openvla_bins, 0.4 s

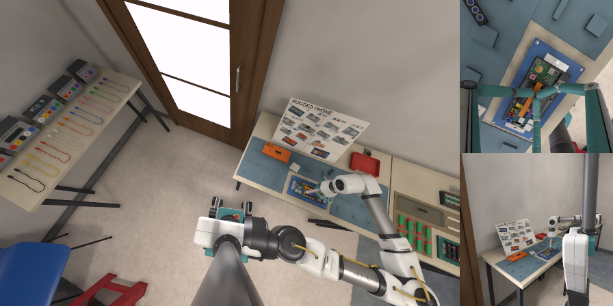R 493 233 908, 1 36 93, -40 86 -32, 4, tips 0 -12 168, 5 3 167, -6 4 167. Base. Camera 949, -1 -36 -93

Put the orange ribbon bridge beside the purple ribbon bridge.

126 129 134 128 125 133 0 128 128 128 128 128 128 128 128 128 128 128 128
